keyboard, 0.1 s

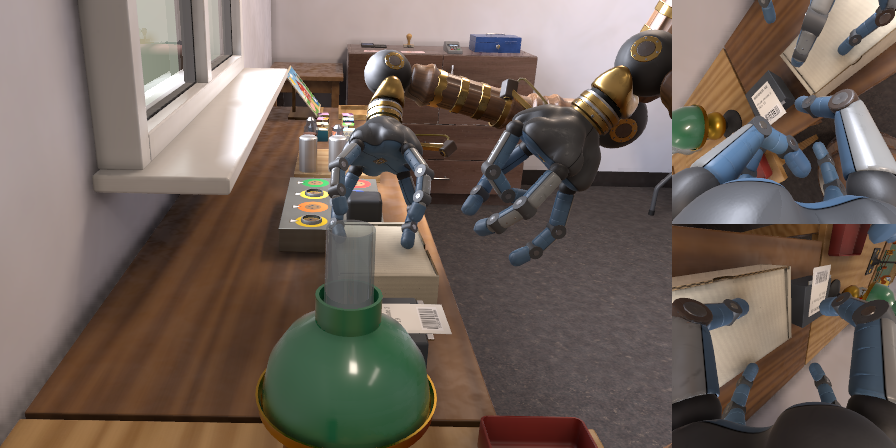R 70 358 921, -8 71 -70, -71 -53 -45, 133, tips 0 -76 179, 77 0 179, 0 76 179, -77 0 179. L 202 300 809, -69 72 -3, -5 0 100, 51, tips 0 35 178, -26 0 113, 0 -35 179, -87 0 179. Base. Camera 494, 1 37 93, 100 -2 0

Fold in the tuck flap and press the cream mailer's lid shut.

R> d1 f1 z3 thumb 0 -1 0 L> x1
